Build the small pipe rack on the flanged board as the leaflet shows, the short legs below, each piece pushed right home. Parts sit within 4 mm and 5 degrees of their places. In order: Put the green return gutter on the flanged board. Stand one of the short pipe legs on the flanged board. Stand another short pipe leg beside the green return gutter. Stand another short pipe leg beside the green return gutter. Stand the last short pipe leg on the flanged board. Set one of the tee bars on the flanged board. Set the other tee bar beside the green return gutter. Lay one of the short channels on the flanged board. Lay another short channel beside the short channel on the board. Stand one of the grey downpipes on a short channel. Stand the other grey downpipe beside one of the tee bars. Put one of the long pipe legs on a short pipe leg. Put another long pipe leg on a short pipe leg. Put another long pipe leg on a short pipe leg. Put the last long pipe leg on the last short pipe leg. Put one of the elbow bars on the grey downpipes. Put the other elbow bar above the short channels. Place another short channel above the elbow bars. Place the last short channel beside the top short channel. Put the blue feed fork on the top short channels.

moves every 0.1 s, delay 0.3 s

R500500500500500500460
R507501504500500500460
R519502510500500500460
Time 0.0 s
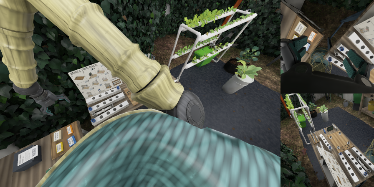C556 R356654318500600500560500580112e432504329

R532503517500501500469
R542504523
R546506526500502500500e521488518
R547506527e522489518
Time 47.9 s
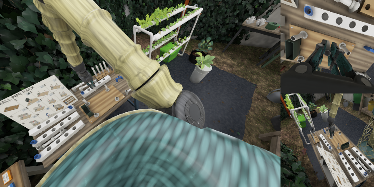C556 R388671373500600501570500572015e435508338

R509499448499500500500
R509500449
R510503449
R509505451
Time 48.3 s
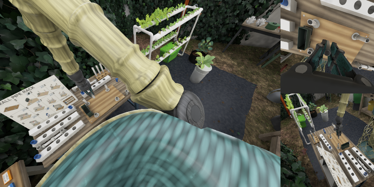C556 R391670353500600501570500572015e432501325

R508511458
R506516468
R503517483
R501514494
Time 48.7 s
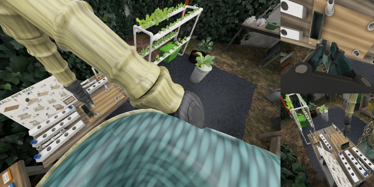C556 R395672331500600501570500572015e427500313

R500509499
R500504500
R500501500
hold
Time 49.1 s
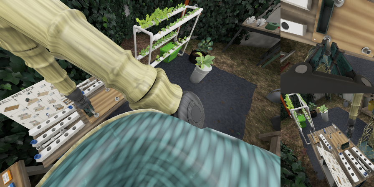C556 R397679324500600500570500572015e424504311

hold
hold
hold
R500500500
hold
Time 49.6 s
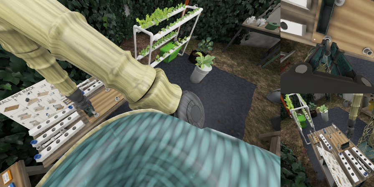C556 R397679324500600500570500572015e423505312

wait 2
R500510500
R501519500
R500521500
R500519500
R501518500
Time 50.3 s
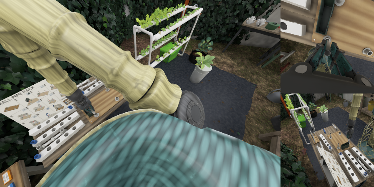C556 R397682325500600500570500572015e421509313

R500518500
R500511500
R500504500
hold
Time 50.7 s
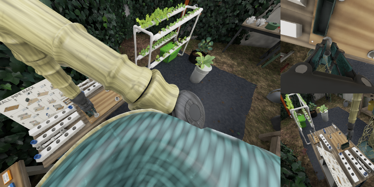C556 R397691325500600500570500572015e418516315

hold
R500503500499500500513
hold
hold
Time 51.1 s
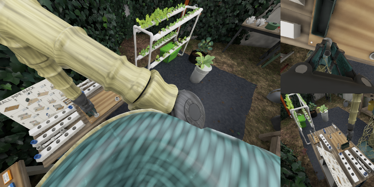C556 R397692325500600500570500572015e417516315

hold
hold
hold
hold
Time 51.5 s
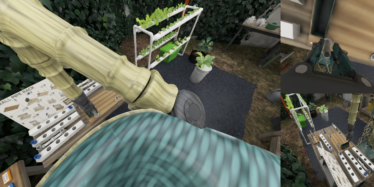C556 R397693325500600499570501572028e418517316

R500487500
R500473502500499500500
R501468513501496500500
R501472527501493500500
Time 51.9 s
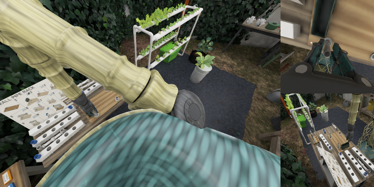C556 R397691324500600499570501572028e419515315

R501481541500490499500
R501490550499487499506
R501494553500485500500
R501494552500484500500
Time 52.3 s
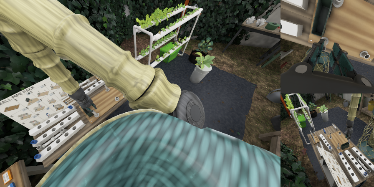C556 R397680333500600500564500577028e426506321

R502494551500483500500
R501494552501483500500
R501495552501483500500
R501494552501482500500
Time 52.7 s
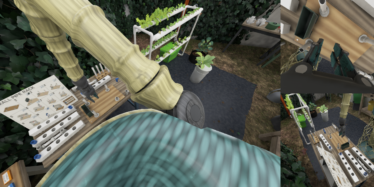C556 R397677356500600499544501590034e436507339

R501494551501482500500
R501494550500482500500
R501495549500482500500
R501494549501483501500
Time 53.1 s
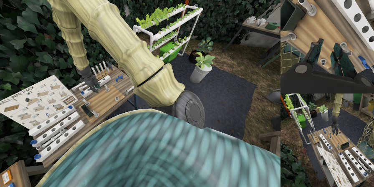C556 R398674379500600500518500598034e447510355

R501494549501483501500
R501494549501482500500
R501495550500482500500
R501494550500482500500
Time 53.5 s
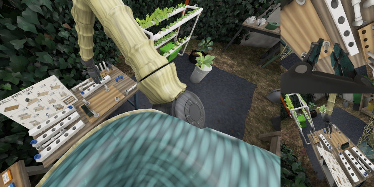C556 R398672403500600500488500599034e460516369

R502495551501483500500
R500494551501483500500
R501494551501483500500
R501494551501484501500
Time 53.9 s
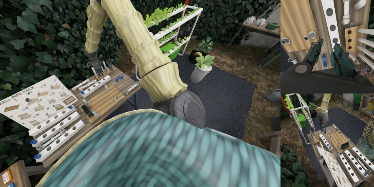C556 R399670423500600499464501593034e470525381

R501495551500485501500
R501496550500485500500
R500500544501487500500
R499504535501491500500
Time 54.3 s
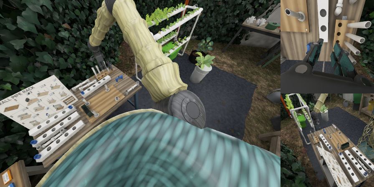C556 R399667446500600499442500581034e476538389

R500508520501495500500
R500510507
R500508500
R499503499501500501500
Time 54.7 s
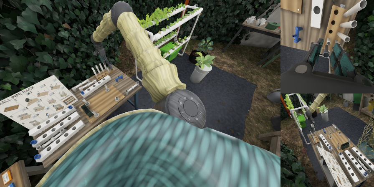C556 R400668464501600499429501570034e475551392

R499501499
hold
hold
hold
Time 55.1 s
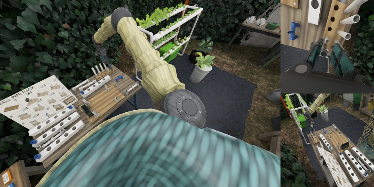C556 R400671465500600500428500570034e475553392

hold
hold
R499498498
hold
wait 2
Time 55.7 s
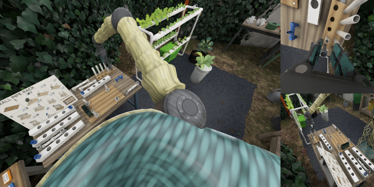C556 R400671465500600500428500570034e475553392

R500511499500500500494
R500523498
R500531498
R499533498e495526502
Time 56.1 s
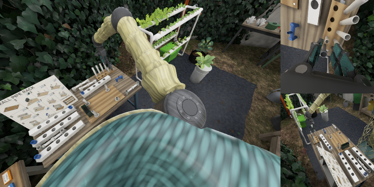C556 R399674465500600500428500570029e474554392

R500532498
R500527499
R499522499
R499518499
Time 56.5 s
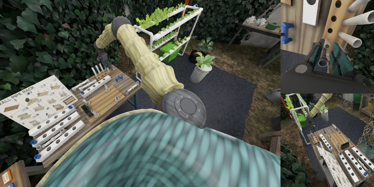C556 R400687464500600500428500570028e472564392

R500510499
hold
hold
R500499499500500500472
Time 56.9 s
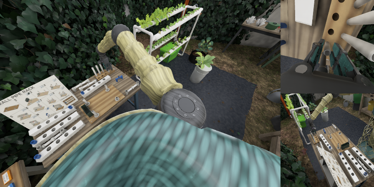C556 R400695464500600500428500570028e470571392

hold
hold
hold
hold
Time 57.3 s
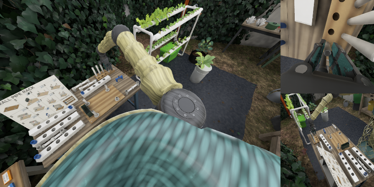C556 R400694464500600500428500570016e470571392

hold
R500487499
R501475498
R504467489
R509468476
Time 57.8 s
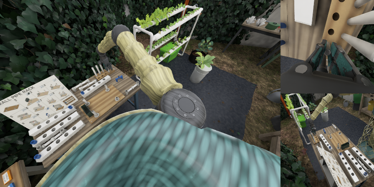C556 R400693464500600500428500570015e471569392

R514473465
R518481456
R519488453
R519490452e515461494
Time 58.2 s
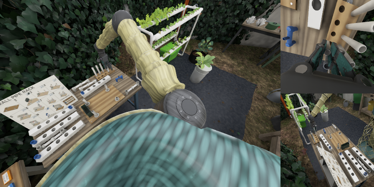C556 R403680455499600501428499570015e477549393

R519492451
R519493451
R519494451
R519495451
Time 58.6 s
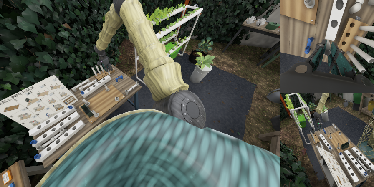C556 R413675431499600501428499570015e483531389

R519496451
R519496451
R519496451
R519497451
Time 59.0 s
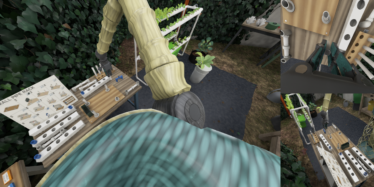C556 R420673413499600500428499570015e483517383

R519498451
R519499452
R519501452
R519503453
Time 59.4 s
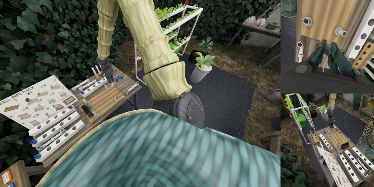C556 R430672389499600500428499570015e477506374

R516507459
R512511468
R507514482
R502513494
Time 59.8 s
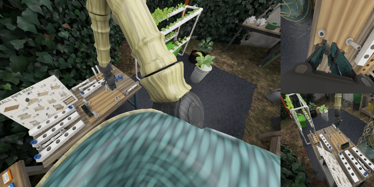C556 R437674370500600500428499570015e465499362

R500509499
R500504500
R500501500
hold
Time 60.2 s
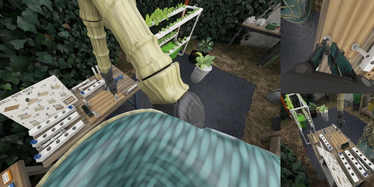C556 R438679367500600500428500570015e458503359

hold
hold
hold
R500500500
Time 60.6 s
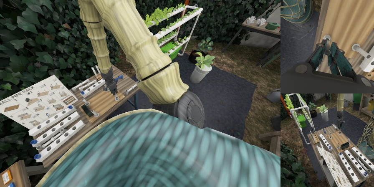C556 R438679367500600500428500570015e458503359

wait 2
R500510499
R499519498499500500500
R499521499
R499518500
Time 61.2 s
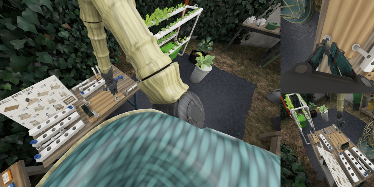C556 R438680368500600500428500570015e457505360

R500518500
R500518499
R500511500
R500505500
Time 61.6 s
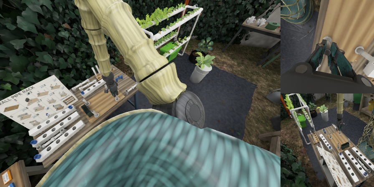C556 R438690367500600499428501570015e452513362

hold
hold
R500505500500500500513
hold
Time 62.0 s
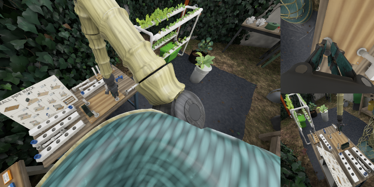C556 R438692368500600499428500570015e450515362

R500504500
hold
hold
hold
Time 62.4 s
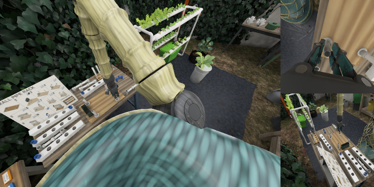C556 R438693367500600499428501570028e450516362

hold
hold
R500486500
R502472501
